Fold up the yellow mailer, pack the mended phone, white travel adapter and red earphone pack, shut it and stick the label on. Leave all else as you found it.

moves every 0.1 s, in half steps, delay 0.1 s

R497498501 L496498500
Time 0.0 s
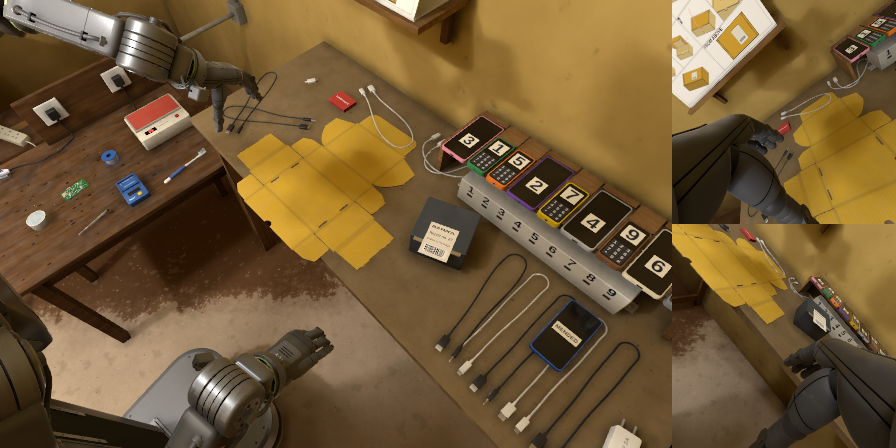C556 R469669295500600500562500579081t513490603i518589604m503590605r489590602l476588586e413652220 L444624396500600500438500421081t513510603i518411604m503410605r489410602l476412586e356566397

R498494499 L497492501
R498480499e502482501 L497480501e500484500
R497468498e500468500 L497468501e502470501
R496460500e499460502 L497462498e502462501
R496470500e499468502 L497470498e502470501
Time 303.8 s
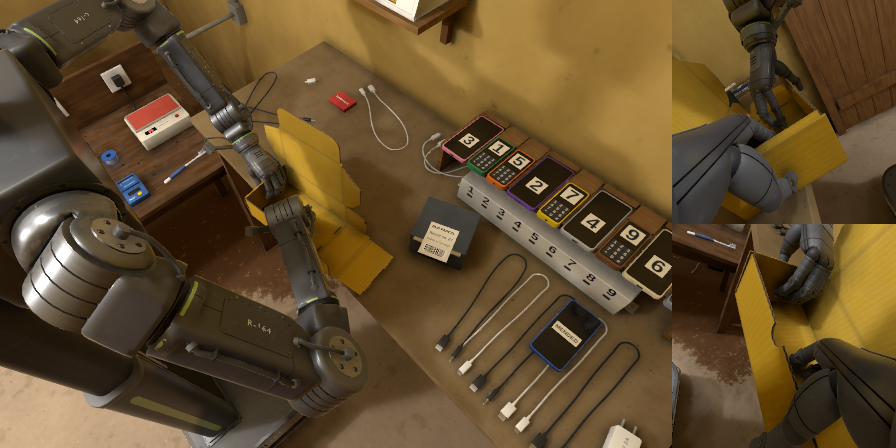C556 R460697370495598483501517599081t513494603i517589604m506589603r489591602l477588586e484641284 L439695403500596474424517563006t513467599i518451603m503448602r490443602l477442592e388597451

Rt500496500m503514500 L505526494507500511500
Rm503513501 L504526495507500511500l500503499
Rm502512501 Lr500505498
Rm502511501 Lt503480491
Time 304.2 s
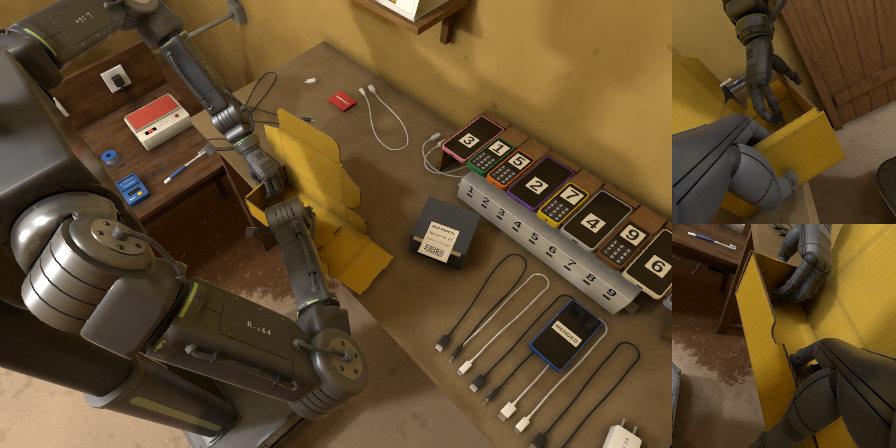C556 R460697370495599484501516599081t513490603i517589604m507590603r489591602l477588586e484641283 L439696403497597477423513563004t513468600i516452603m503451602r490450602l477449592e390596450

Rm501511501
hold
R501534496m500510501
Rm500510501
Rm499510501 L503518497
Rm499510501 L501522498
Rm498510501 L500526500
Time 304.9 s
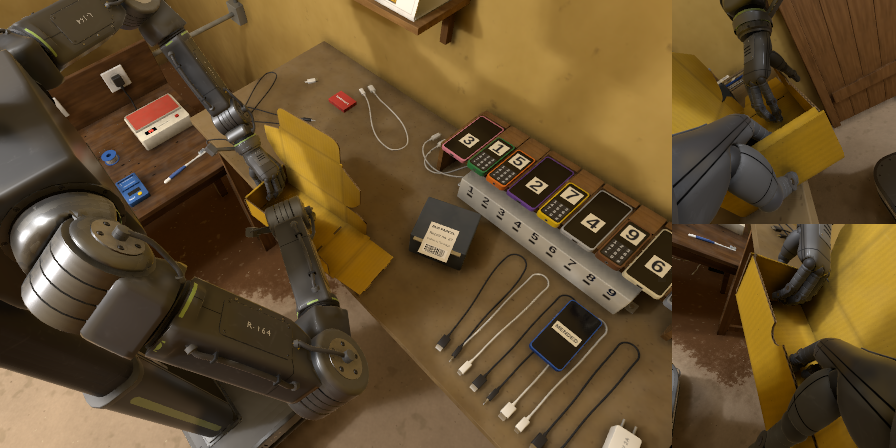C556 R460697370495599484501516599081t513489603i517589604m506589604r489591602l477588586e484641283 L439697403495597478423511563004t514468600i516453603m503451602r489451602l477450591e391595449

L497530500
Rm498509501 L497532500
Rm497509501
hold
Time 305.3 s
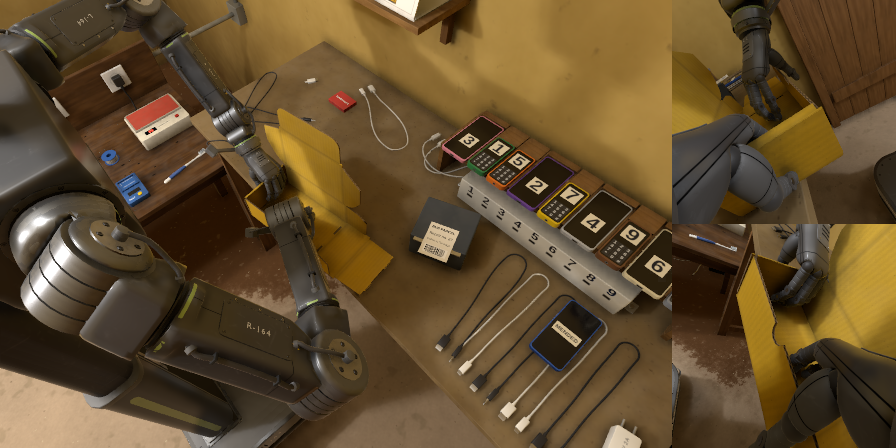C556 R460697370495599484501516599081t513489603i517589604m505590605r489591602l477588586e484641283 L439698403496597478424511563004t514468600i516452603m503451602r489451602l477450591e391596449

Rm497508501
hold
Rm497508502
Rm497507502
L499524502
Rm497507501
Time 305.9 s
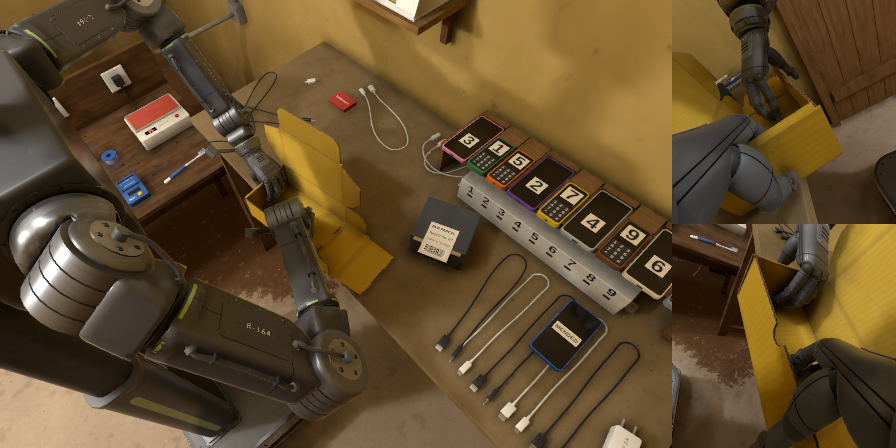C556 R460697370495599484500516599081t513489603i517589604m504590605r489591602l477588586e484641283 L439698403496598478424511564004t514468600i516452603m503451602r489451602l476450591e391597449

hold
Rm496507501 L499526502
L497530503
L497532503
hold
L496532502
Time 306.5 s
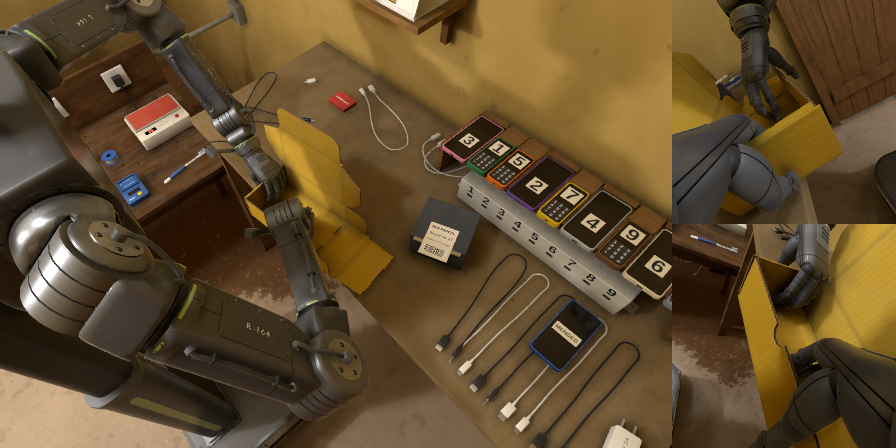C556 R459697370495599484500516599081t513489603i517589604m503590605r489591602l477588586e484641283 L439698403496598479424511564004t514468600i516452603m503451602r489451602l476450591e391597449

hold
hold
Rm497506502
L497532503
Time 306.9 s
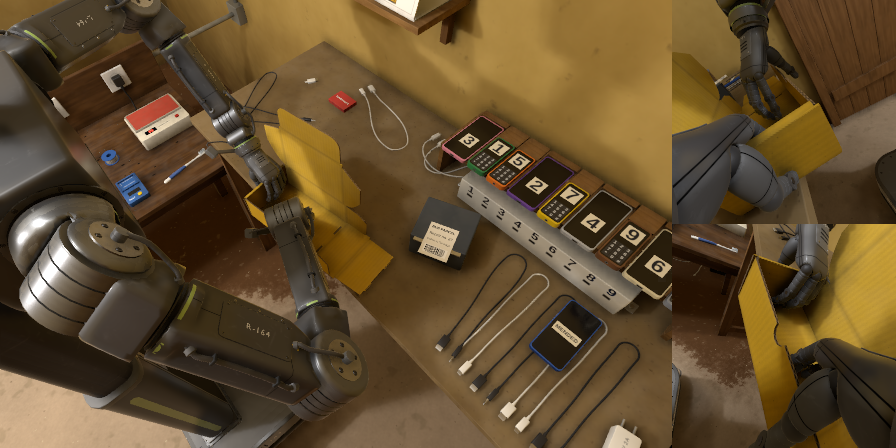C556 R459697370495599484500516599081t513489603i517589604m503590605r489591602l477588586e484641283 L439698403497598479424511564004t514468600i516452603m503451602r489451602l476450591e391597449

hold
hold
L496534502
hold
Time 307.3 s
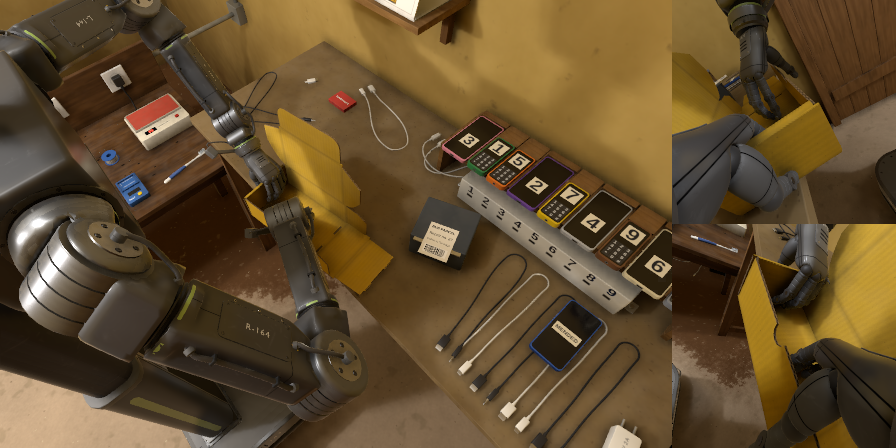C556 R459697370495599485500515599081t513489603i517589604m503590605r489591602l477588586e484641284 L439699403497598479424511564004t514468600i516452603m503451602r489451602l476450591e391597449

Rm497506501
hold
Rm497506501
hold
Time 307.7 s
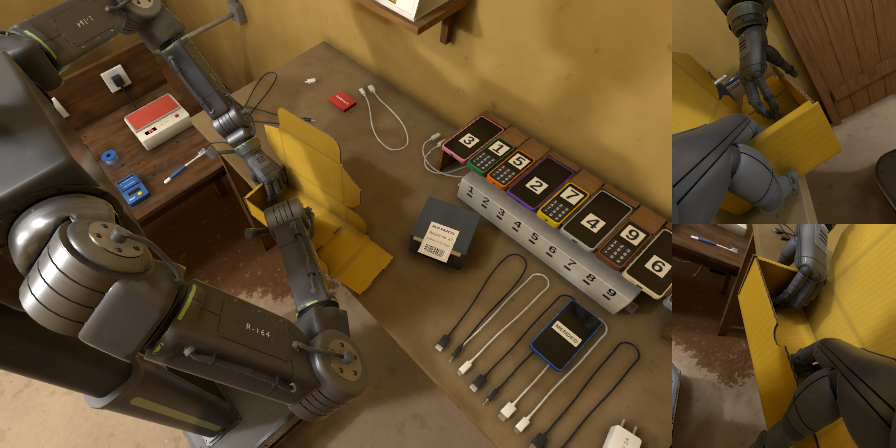C556 R459697370495599485500515599081t513489603i517589604m503590605r489591602l477588586e484641284 L439699403497598479424511564004t514468600i516452603m503451602r489451602l476450591e391598449

hold
R504524498487502503500 L499518502499498504500
R503514497490502502500 L502508501503500505500
R498512499490506502500m497505501 L506506505502506504500e508502496
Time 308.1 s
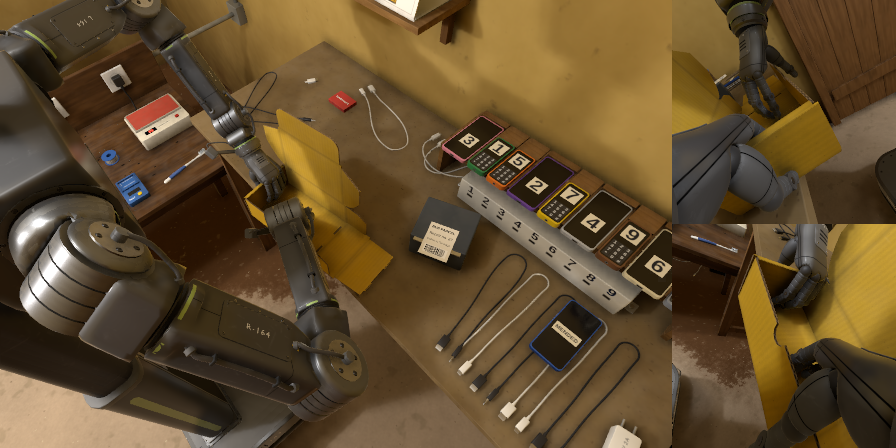C556 R459697370495599485500515599081t513489603i517589604m503590605r489591602l477588586e484641283 L439699403497598480424511564004t514468600i516452603m503451602r489451602l476450591e391598449

R494512500490514502500m497505501 L508506509502512504500e508500496
R489514501490520502500 L510508513499516504500e514508493
R486514501490522502500m498504500 L510508516499520504500e518506491
R484516500492522504500 L511508517499520502500t501477489i500518493m501507498
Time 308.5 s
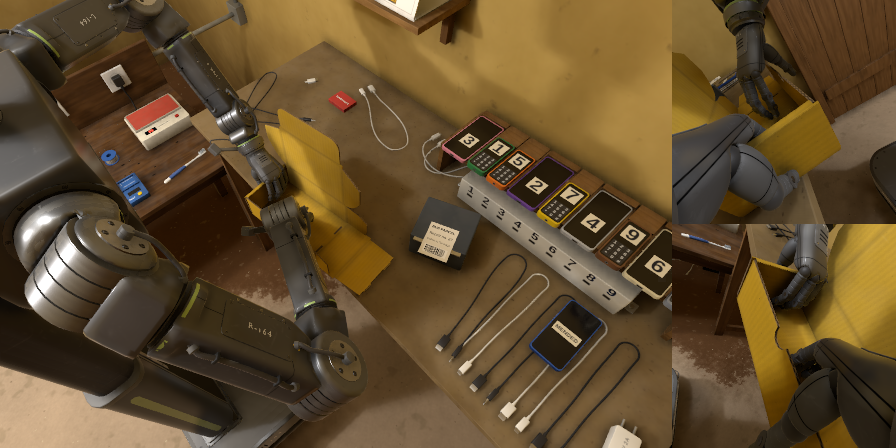C556 R458696370494599484506516599081t513489603i517589604m501592606r489591602l477588586e483642283 L440699404494598481428509569004t515467600i516451604m503451603r489451602l477450591e392597449

R483516501493522502500m500502500 L511508517499520502500
R486516501493516502500m501500500 L507508514499516502500
Rm501498501 Li497520491m500507497
Rm504496501
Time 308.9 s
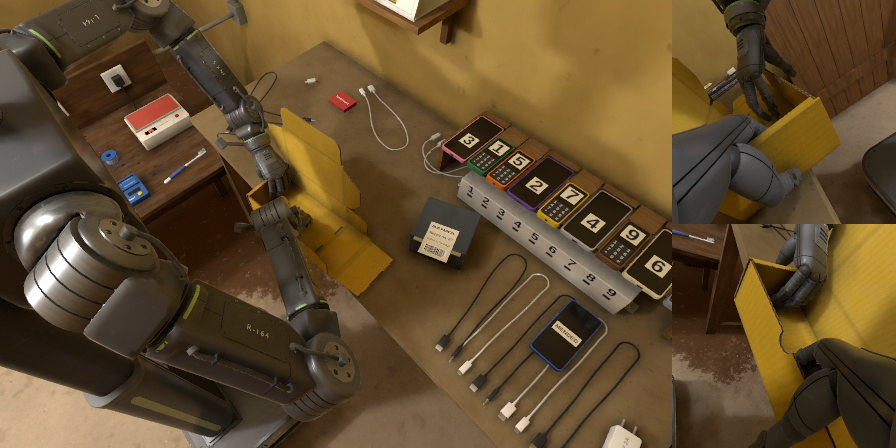C556 R457697370492599485517516597081t513489603i517589604m499595605r489590602l477588586e481644283 L441698406491598481436509576003t518466601i520451605m504451603r489452601l477451591e395597448

R496514499m504495501 L501510506
Rm505494502
Rm504493502
Rm504492503
Rm505490503
Rm505489503 L499508504503496500500t498483492i497516493m500505498r500501500
Rm506488503 L501502498503484497500t499494498i499506498m500502499e473512511
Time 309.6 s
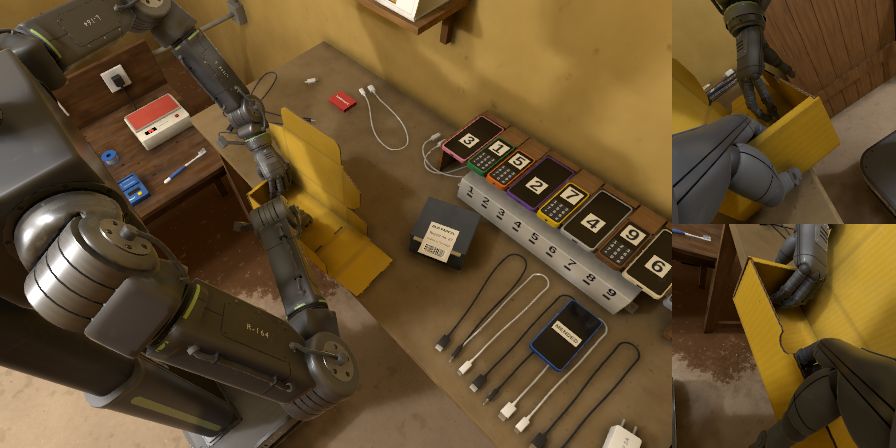C556 R457697370493599485518517597081t513489603i517589604m500595604r489590602l477588586e480644284 L442699406491598481437509577003t518466601i519451605m504451603r489453601l477451591e396597447

Rm506488503 L504494493504472495500t500501500i501500500m500499500r500499500l500499500
L505490491505472494500t500501500i503499500m500499500l500498500
R497510495493498505500 L503486490508480491500t500501500i501497500m500498500r500498500l500497500
R499504492491484505500m504492502 L499476489513492485500t499499499i501496500m500497500r500497500l500497500
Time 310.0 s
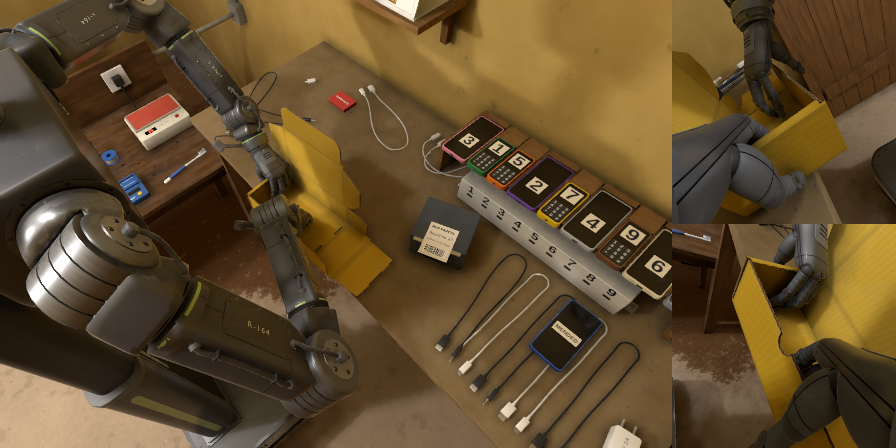C556 R457697371493599484518517597081t513489603i517589604m503589605r489590602l477588586e480644284 L442698406495598483428509569009t519472602i519450605m504450604r489451602l477449591e391597449

R504496485488474505500 L497460487516500477500t499499499i500495500m500497500r500496500l500496500
R514492470488476505500m503494502 L493442486512506476500i500497500
R523492454491490508500 L492428488502508478500
R533494436492508509500m501500501 L491420489494510482500t499499499i500499500m500499500r500499500l500499500
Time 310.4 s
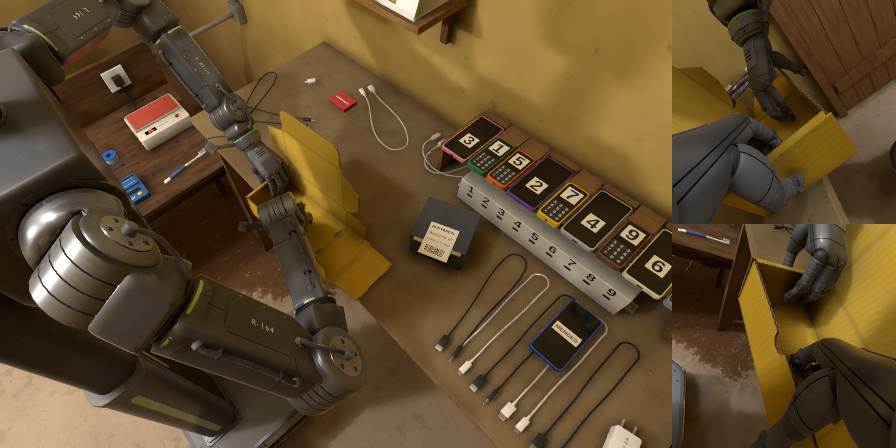C556 R458696368492598479507521597081t513490603i517589604m507583607r489590602l477588586e483642284 L443692404506599490429512569013t518472602i519445605m504447604r489447602l477445591e385595452

R532496428495522509500m499504500 L489420491489510485500t499500500r500499500
R522498433496522507500m498506499 L491440492491508489500
R511502444498518506500m498505498 Lt499501501r500498500l500498500
R495502462499514502500m497503499 Lt498503502i499499500m500498501r500497500l500497501
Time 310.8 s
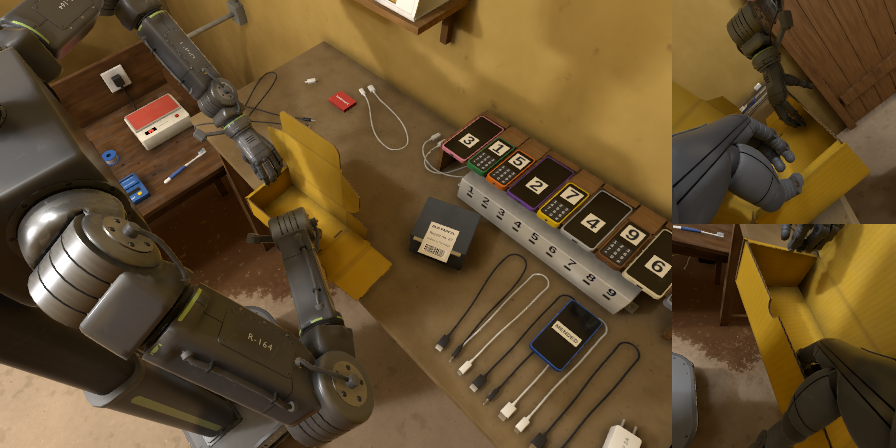C556 R462695358486596478515524596081t513490603i517589604m506587606r489590602l477588586e484637274 L442680403513598485434520572014t517472602i519445605m504446604r489446602l477444591e378589454

R485504477499512502500 Lt497504502m499498501
R479502488500512500500m499501500 Lt497504502m499498501
R476502491500512500500
R474502491498512499500m500499500 Lm500499501
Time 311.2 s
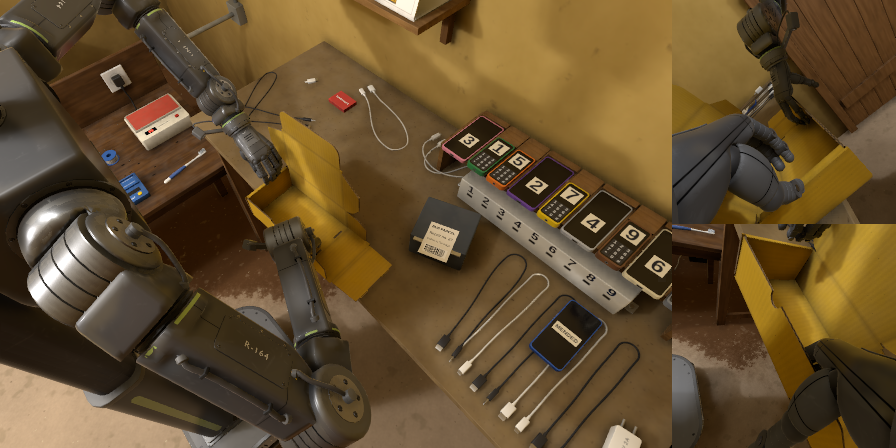C556 R461695354484596479521524595081t513490603i517589604m503591605r489590602l477588586e483636270 L442679403514598484434521572020t514477604i518444605m503444605r489443602l477441592e377589454

R475500492498512499500e493508502 Lt499501500i499500500
R486486501
R503468513502504501500
R519450524512500502500
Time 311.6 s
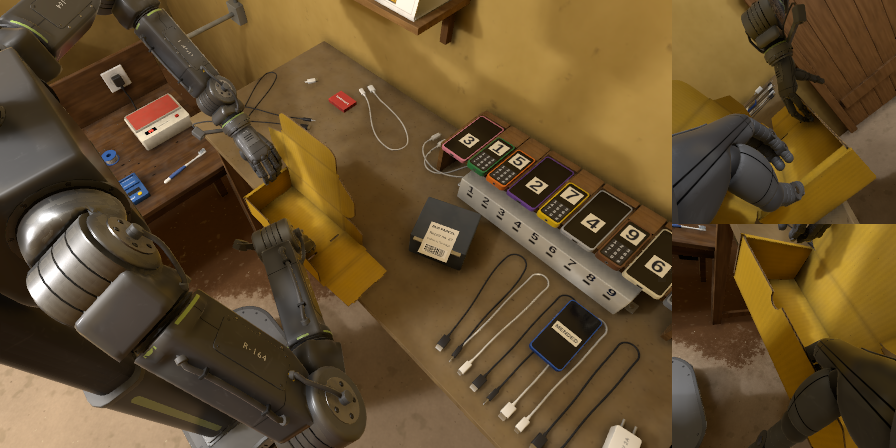C556 R458694354483596480527525593081t513489603i517589604m503590605r489590602l477588586e482637270 L441679403514598484434521572022t513478604i517444605m503444606r489443602l477441592e377589454

R531438528524498502500
R537432531536496501500
R537432531541496501500
R529450522531498500500
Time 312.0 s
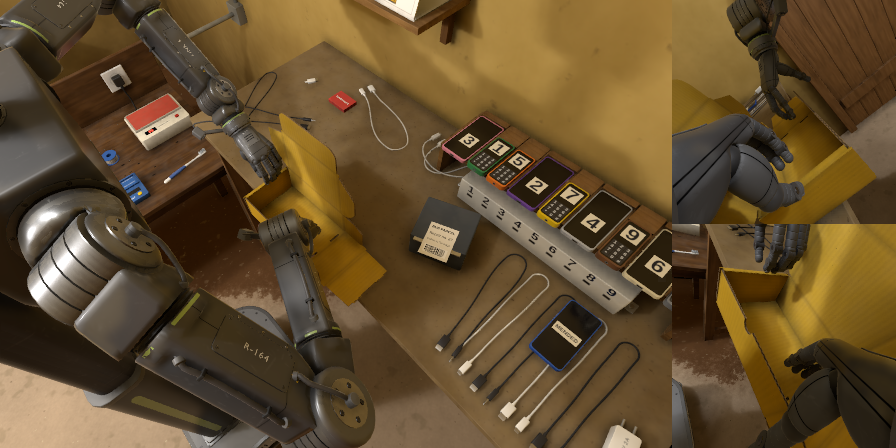C556 R462685359482598491526513596081t513489603i517589604m503590605r489590602l477588586e485634268 L441679403514598484434521572022t513478604i517444605m503444606r489443602l477441592e377589454

hold
hold
hold
hold
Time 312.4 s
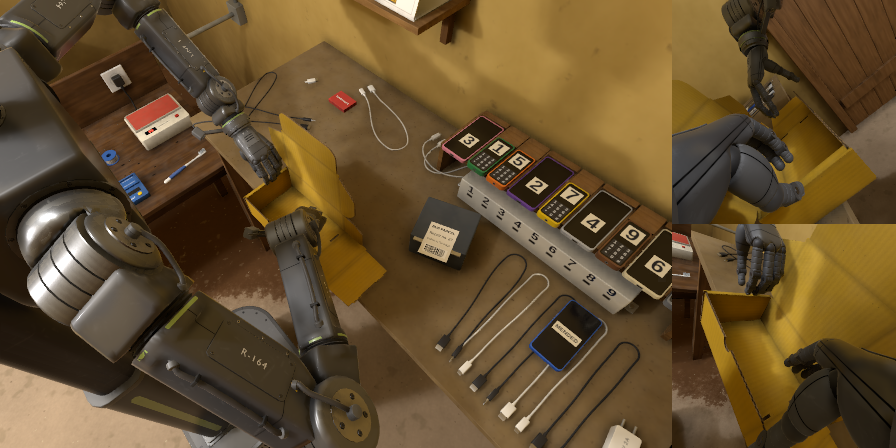C556 R465680361482598502525503597081t513489603i517589604m503590605r489590602l477588586e486630265 L441679403514598484434521572022t513478604i517444605m503444606r489443602l477441592e377589454

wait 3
R497500497 L496498499
R498500496
L494498498
hold
hold
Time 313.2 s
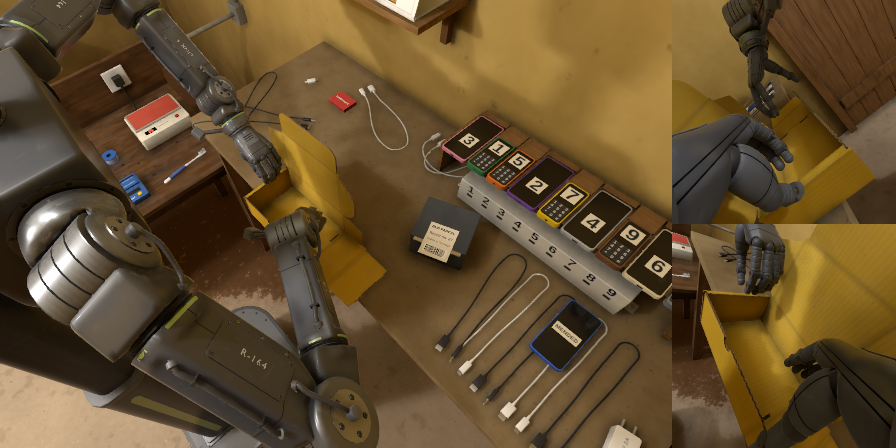C556 R465681361482598502525503597081t513489603i517589604m503590605r489590602l477588586e485630265 L441679403514598484434521572022t513478604i517444605m503444606r489443602l477441592e377589454

L498500499
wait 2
R531494484501508508500t500509501i500495501m500495500r500495500l500497502 L523500475503502503500t500506500i500494500m500494499r500494500l500494500
R564488470503518515500t500515501i500490501m500489500r500489500l500492504 L548502452506506505500t500511500i500489500m500489499r500489500l500489500
R593484461505526522500t499515501i500487501m500488500r500488500l500491504 L567510436511508509500t500511500i500489500m500489500r500489500l500489500
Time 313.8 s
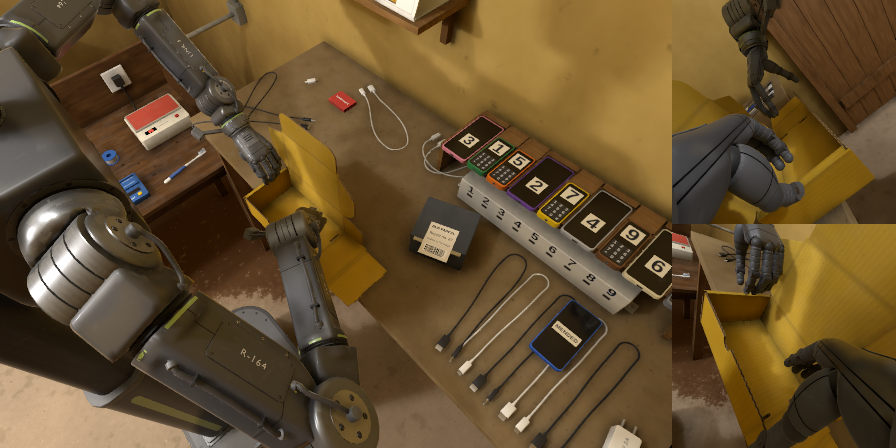C556 R466680361481598502526503597081t513491604i517587605m503589605r489589602l477587586e486629264 L441679402513598484434521572024t513479604i517443605m503442605r489442602l477440592e378589454

R607484456506530524500t499512500i500489500m500488500r500488500l500491504 L569524433514508512500
R609494463506532524500t500512500i500489500m500488500r500488500l500492502 L555548447517506511500
R607506475506534524500t500512500i500490500m500488500r500488500l500489502 L537572466518502513500
R601522491506536524500t500506500i500489500m500488500r500488500l500487500 L521584481518500513500
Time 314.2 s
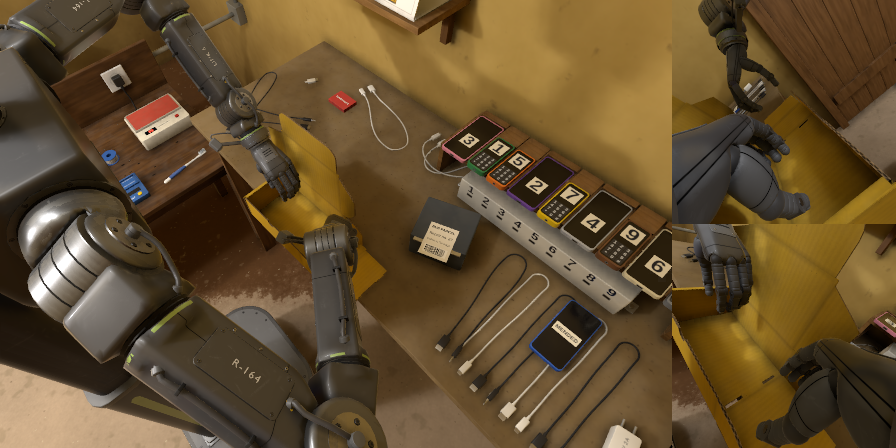C556 R481679355470595508539505592051t512509605i517572606m503573605r489573602l476576591e487619257 L452683393507599490436512576045t513489604i517432605m503432605r489431602l477429592e396587448

R597536506506534521500t500504500i500495500m500495500r500495500l500495500 L512584489515498510500
R590550526506532518500t500499500m500498500r500495500l500496500 L507568495510498506500
R579556540507528516500t501509498i500495499m500498499l500498500 L503552497
R553544536t500501500i500497500m500497500 L498540499
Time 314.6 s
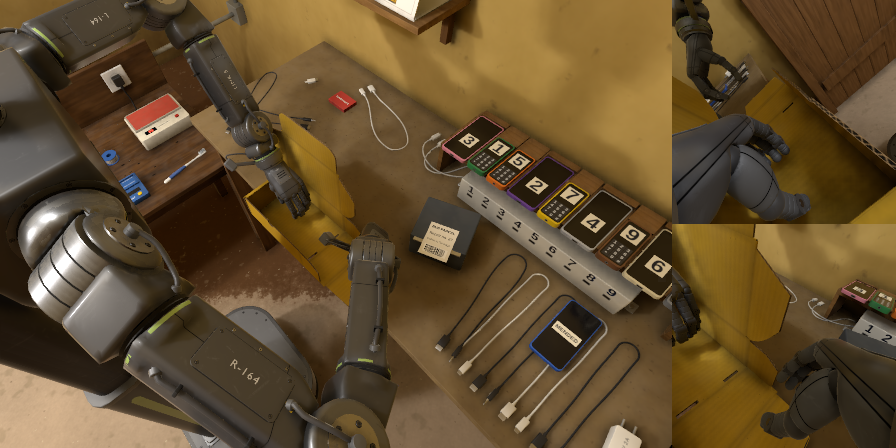C556 R498684356460590518556508583035t513516605i517563606m503563605r489562602l476565592e488621260 L455697391501600499435501576046t513490604i517432605m503432605r489431602l477429592e408595440

R528526523t500506499i500495499 L497534500
R508510512502504501500t501516496i500490498m500494499 L496524499
Rt500499500i501501500m501500500 L494524500500500500500
Rm500501500 Lt500499501m500498501
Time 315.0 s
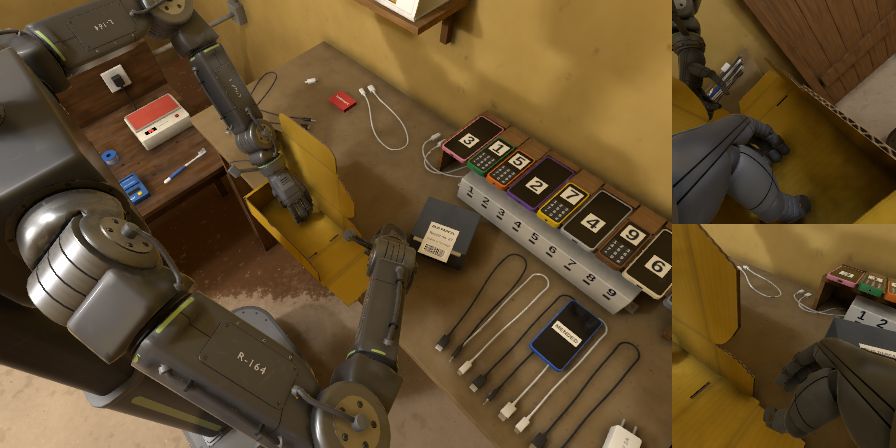C556 R503689359458588523560508579016t513528602i517554604m503558605r489561602l476563592e488624263 L455699390501600500435500576046t512491604i517432605m503433604r489431602l477429592e409596439

Rt499490502i500506501 Li501499501
Lt501498501
Lm500497501
Li501498501
Lt500497501m500497501
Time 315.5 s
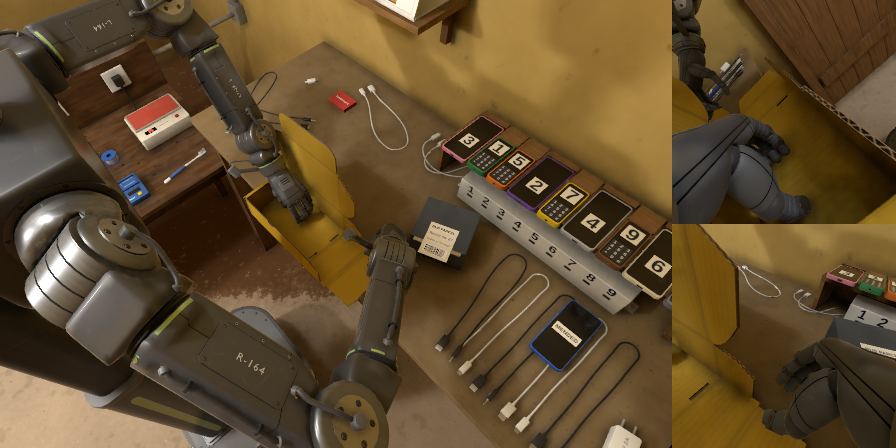C556 R503689360458588523561508579029t512518604i517560605m503560605r489561602l476563592e489624264 L455699390500600500435500576046t512491604i517432605m503432605r489431602l477429592e409596439

Li501498501
R500498503 Lm500496502
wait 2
R475506521 Li501498501
R450512534 L496524502
R440514528498500499500 Lt501497500
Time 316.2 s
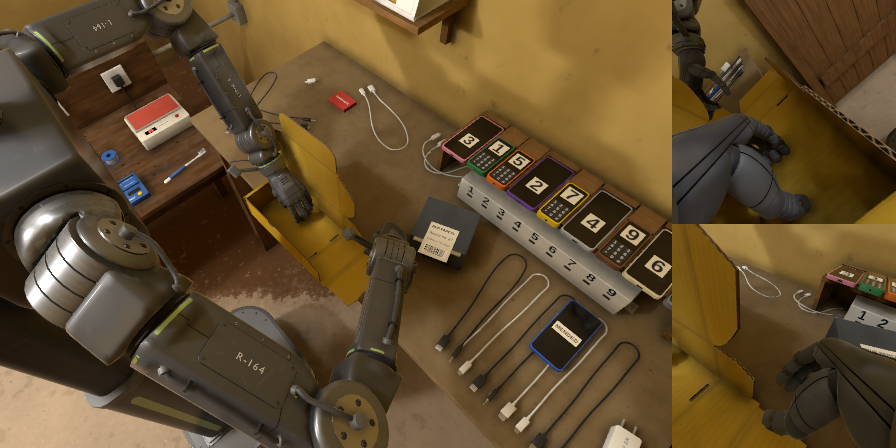C556 R503689360458588523561508579030t512518604i517560605m503560605r489561602l476563592e489625264 L455699390500600500435500576046t513490605i517432606m503432605r489431602l477429592e409596439

R445510509497500497500 Li501497500m500495501
R454506490497500495500
R457504480497500495500 L496524499
R454502480495500493500
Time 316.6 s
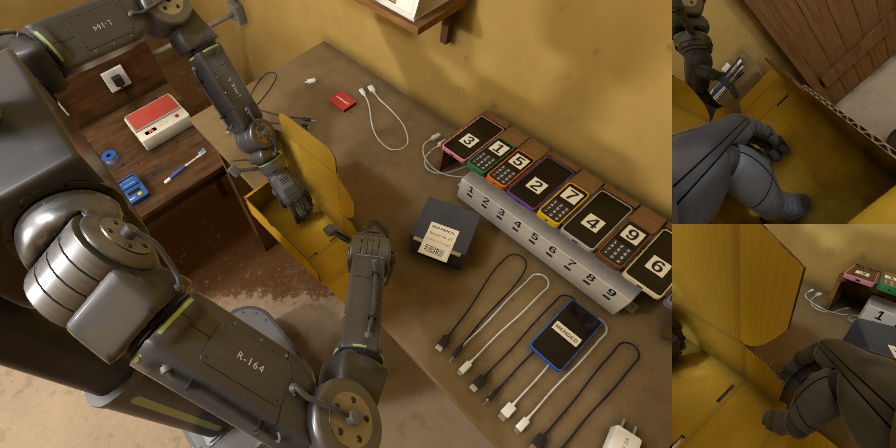C556 R494691363459589522561509579030t512518604i517561605m503560605r489561602l476563592e487628264 L455699391500600499435501576046t513490604i518431606m504431605r489431602l477429592e408596439

R449500483494498492500
R443500494494498492500 Lt500498500
R438498503492498491500i501499500e487518500
R439498517492498491500i501498500 Lm499495501
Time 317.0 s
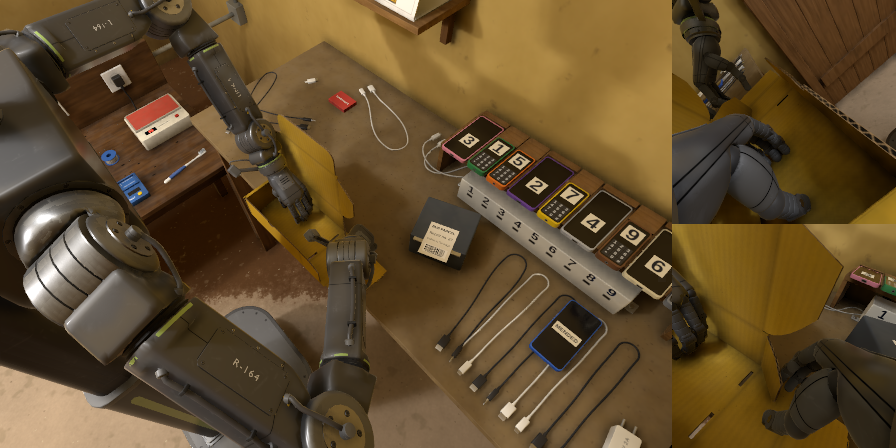C556 R487691360463591519561508579030t512518604i517562605m503560605r489561602l476563592e484629261 L455699391500600500435501576046t513490604i518431605m504432605r489431602l477429592e409596439

R444498529492500491500
R453498541493500489500 Lt500497501
R460498550497502487500
R471496554505506481500i500499500
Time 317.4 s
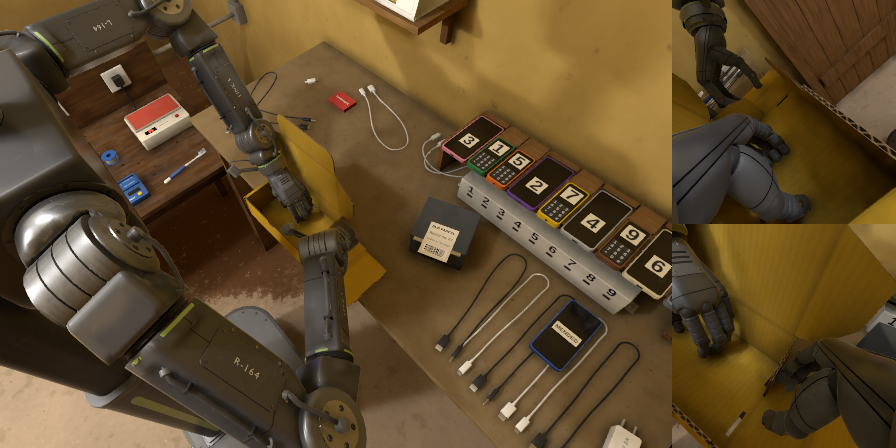C556 R477691364468594515561508579030t512518604i518560605m503560605r489561602l476563592e481636266 L455699391500600500435501576046t513490604i518431605m503432605r489431602l477429592e409596439

R479494556514512477500
R489496553520516473500
R494498547523518472500i500501500
R492500516518508481500
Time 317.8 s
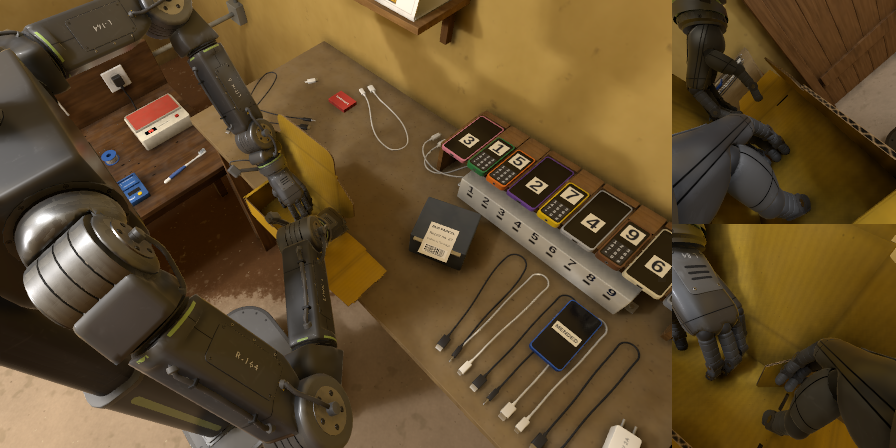C556 R475690373481595523566495575029t512518604i518559605m503559605r489561602l476563592e475644271 L455699391500600500435500576046t513490605i518432605m503431605r489431602l477429592e409596439

R489498483508498494500i500501500m501502500
R489494454498488506500
R495488438491484514500m501502501 Lm500495502
R503476434495488509500 Lt500498500
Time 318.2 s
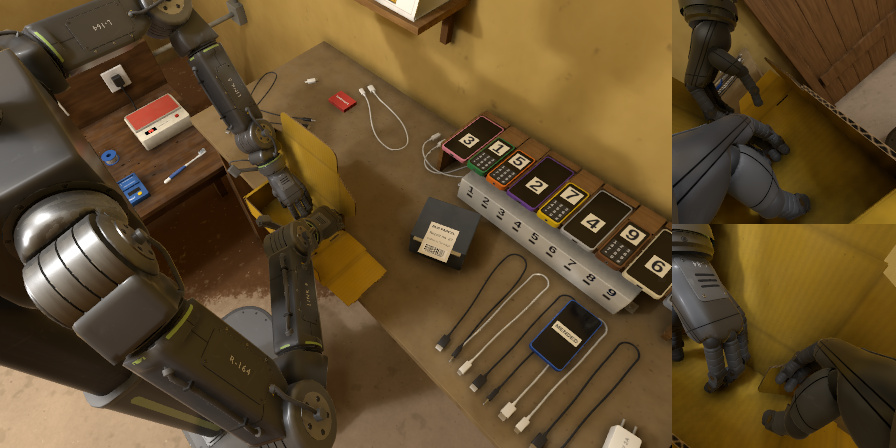C556 R473690371485595527565489575030t512518604i518560605m504561605r489561602l476563592e474642265 L455699391500600500435500576046t513490605i518431605m503431605r489431602l477429592e409596439

R512464432504496501500
R524454437512504492500m499499499e508432428
R530452442515508489500m499499499e504434433
R525462461512508489500e503450453
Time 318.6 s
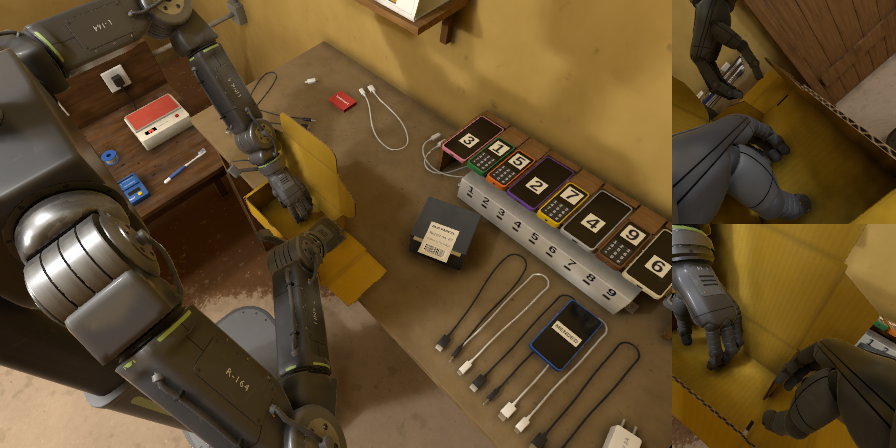C556 R475685361483595528564489576030t512518604i518560605m504561606r489561602l476563592e476634257 L455699391500600500435500576046t513490605i518431605m503431605r489431602l477429592e409596439

R515478479e501472474
Re499488489
hold
hold
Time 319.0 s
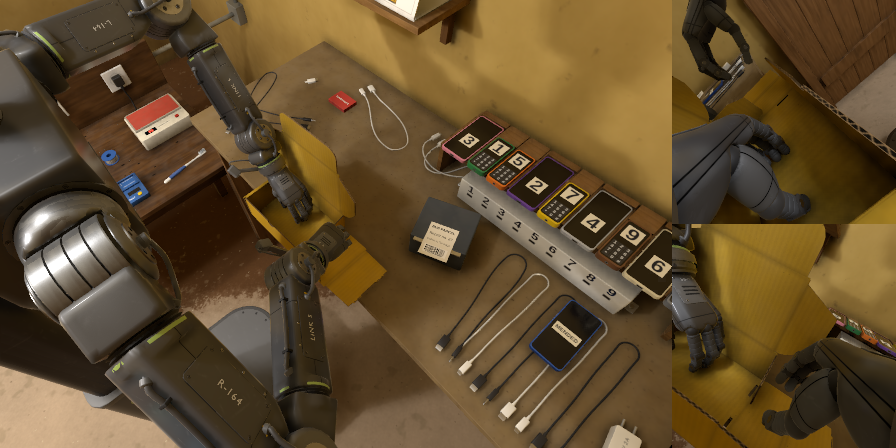C556 R478680357488594533565482574030t512518604i518560605m503560605r489561602l476563592e477628252 L455699391501600500435501576046t513490604i518431605m503431605r489431602l477429592e408596439

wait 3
R502502501
Li501497500
R503502500
hold
hold
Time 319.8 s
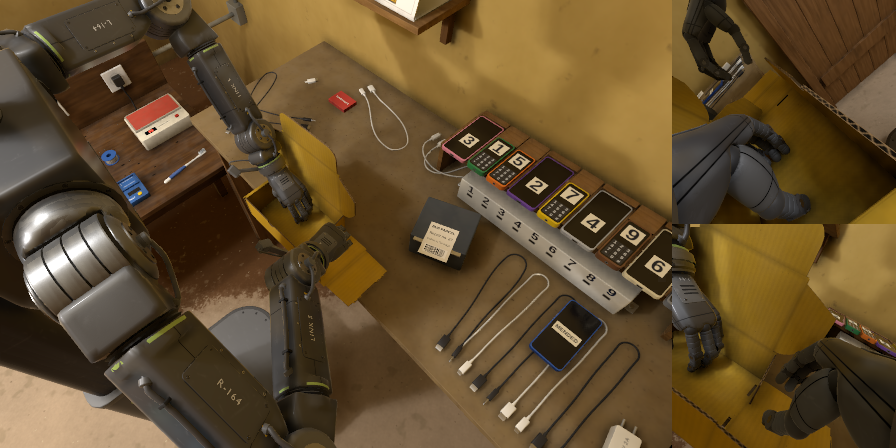C556 R478681356488594533565482573030t512518604i518560605m503560605r489561602l476563592e477628251 L455699391500600500435500576046t513490604i518431605m503431605r489431602l477429592e409596439

hold
hold
R490496481512498495500
R478492461525496489500 Li500498500
R465488445534492484500
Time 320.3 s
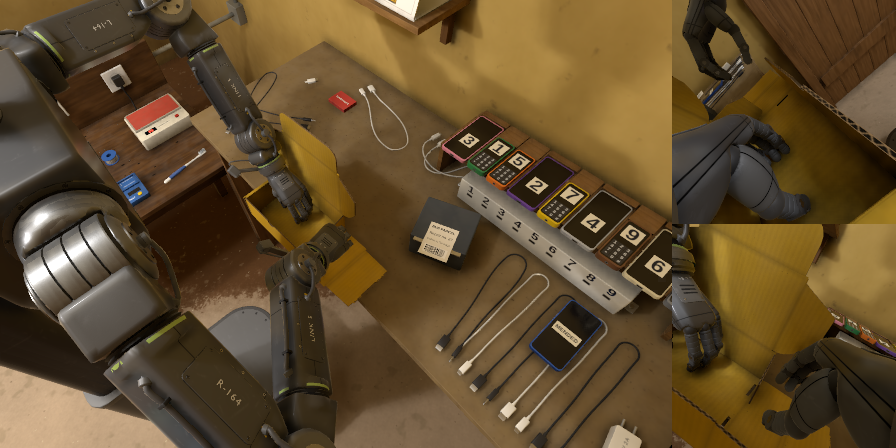C556 R478680356489593534565481573030t512518604i518560605m503560605r489561602l476563592e476627251 L455699391501600500435500576046t513490604i518431605m503431605r489431602l477429592e409596439

R460490438535490483500 Li500499500
R466512451530490486500
R477538465520492488500 Lm501495502
R490562481511496493500
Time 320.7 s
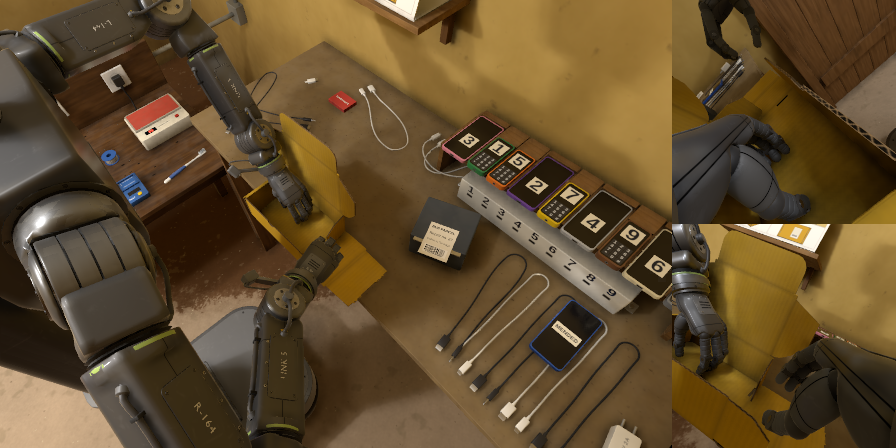C556 R473679348495586550560463571030t512518604i518560605m503560605r489561602l476563592e466623240 L455699390501600500435500576046t512490604i518431605m503431605r489431602l477429592e409596439

R500570494 Lm501494502
R512556510
R523534522
R531516531
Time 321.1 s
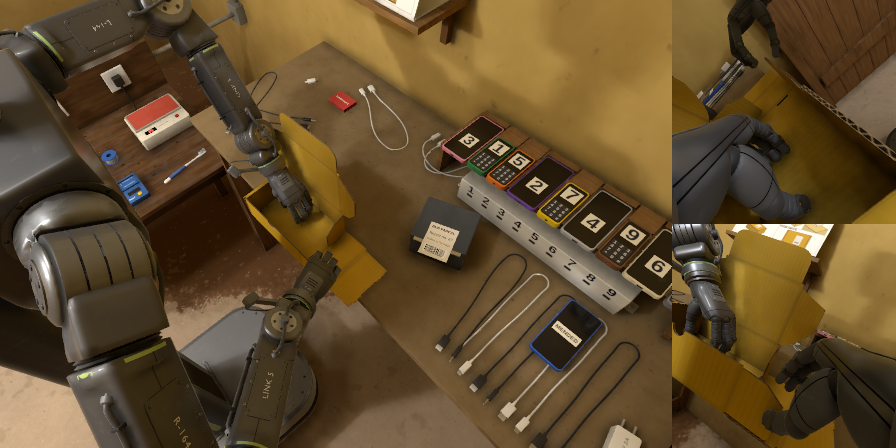C556 R473689346496584554558458570030t512518604i518560605m503560605r489561602l476563592e455632240 L455699390501600500435500576046t513490604i518431605m503431605r489431602l477429592e409596439

R532508537
R529504543e547512534
R526502547e549514538 Lt500497500
R519500558
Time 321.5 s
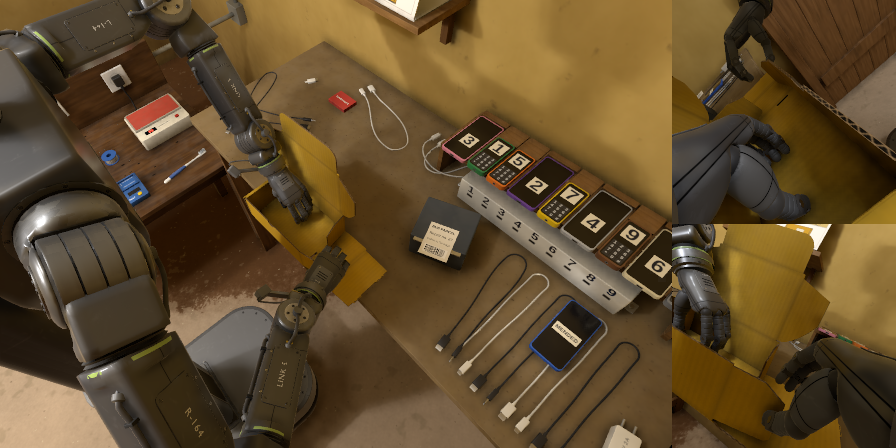C556 R477690351496584554558458570030t512518604i518560605m503560605r489561602l476563592e459634243 L455699390501600500435500576046t513490604i518431605m503431605r489431602l477429592e409596439

R510500566 Li499500500
R495498569499500502500t501501500
R479496569496500505500
R464494561487498513500
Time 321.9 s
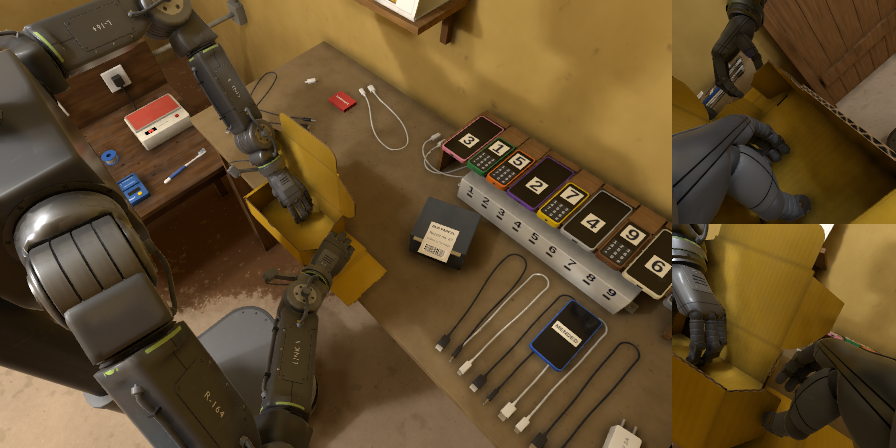C556 R479690362496584554558458570031t512517604i518560605m503560605r489561602l476563592e467639253 L455699390501600500435501576047t512490604i518431605m503431605r489431602l477429592e408596440

R456492552475496521500t501502500
R452494538467496527500
R451496524460496532500t501502500 Lt500496501
R449498514457494532500 Li500500501
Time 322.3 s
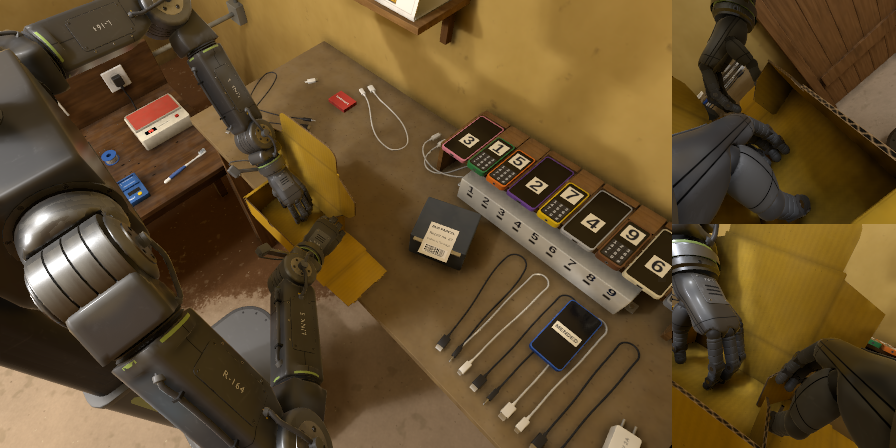C556 R472689369486589544561473574030t512518604i518560605m503560605r489561602l476563592e476638262 L455699390501600500435501576047t513490604i518431605m503431605r489431602l477429592e408596440

R452498507462494530500t502501500
R478498505480496515500 Lm501494502
R509496502504500495500e504494498
R534490494523502482500t501499501m500500501
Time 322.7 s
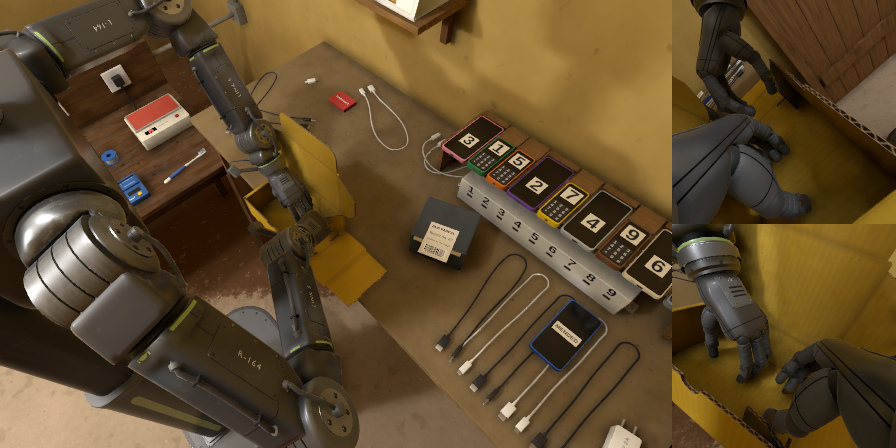C556 R466689370474592528562494578028t512520604i518560605m503560605r489561602l476563592e480638267 L455699391500600500435500576046t513490605i518431606m503431605r489431602l477429592e409596439

R546486486532504474500t501498501 Li500501500
R549478476533508476500 Lt500497500
R547476466529514478500
R539472457522524487500t500499500
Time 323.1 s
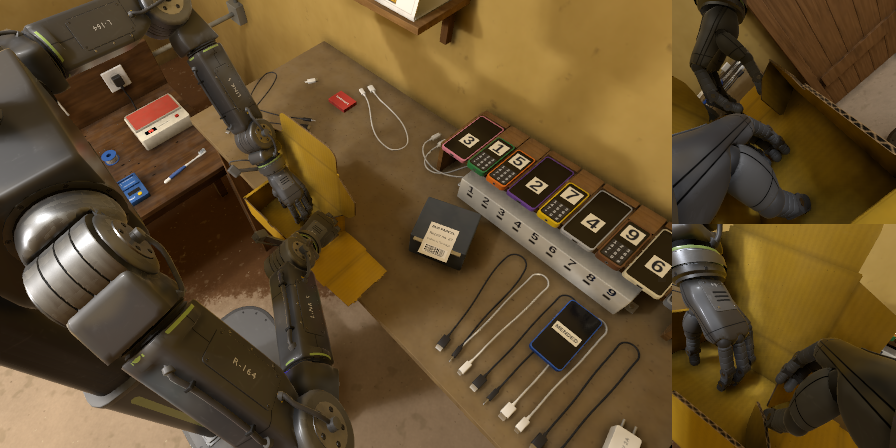C556 R473687369486589543562474574029t514518605i518560605m503560606r489561602l476563592e476636259 L455699391500600500435500576046t513490605i518431606m504431605r489431602l477429592e409596439

R531470448514534496500t499500499
R526470444509542505500 Li500501500
R522472443505544509500e472482458 Li500501499
R512486448504544517500e473488467
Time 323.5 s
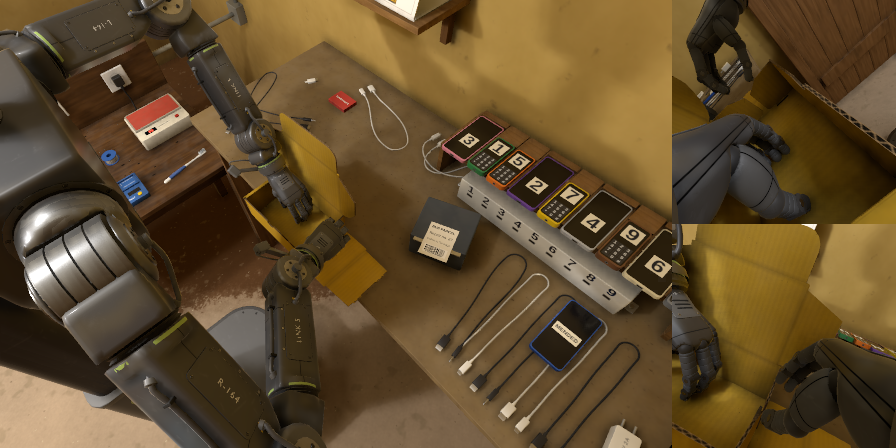C556 R478682362495586551571467562030t513518605i518560605m503560606r489561602l476563592e472634253 L455699391501600500435501576046t513490605i518431606m504431605r489431602l477429592e408596439

R502502454503544521500e471498476
R492514460504542527500
R488520461504542527500 Lt500496500m501493502
R484522460504542529500 Li500499501
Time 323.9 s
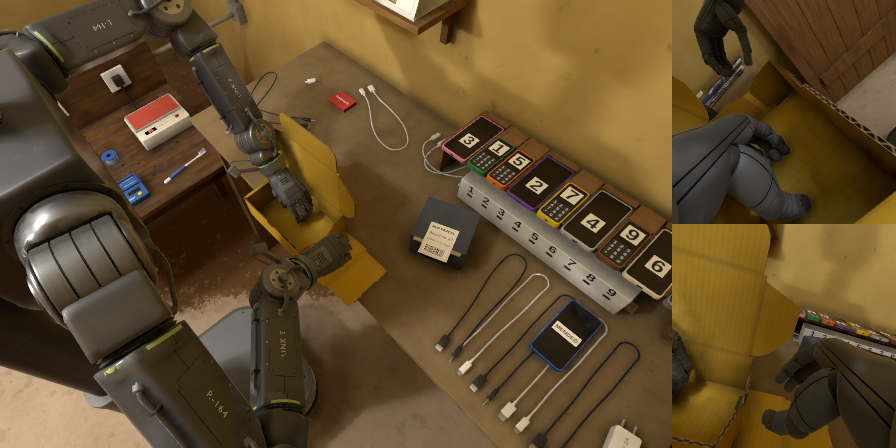C556 R479681354499585553587474543030t513518604i518560605m503560606r489561602l476563592e467633248 L455699390500600500435500576046t513490605i518432605m504431605r489431602l477429592e409596439

R484522460504540529500
R484522460504540529500
R484522460504540529500 Lm500494502
R484524460504540529500
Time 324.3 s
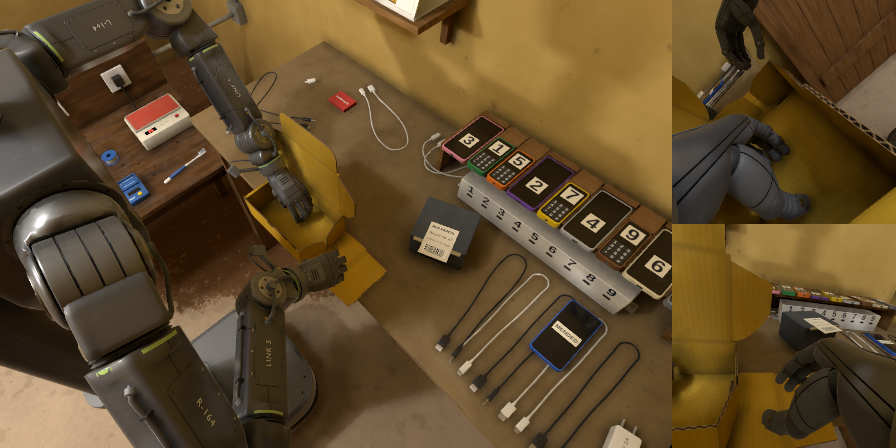C556 R477684348497583556597488522030t513518604i518560605m503560606r489561602l476563592e461634245 L455699391501600500435501576046t513490604i518432605m504431605r489431602l477429592e408596439

R482524459504540529500e469504487 Li500499500
R482524462504540529500e469504487
R483526465507540529500e469504490 Lt500497500
R488532474511538530500
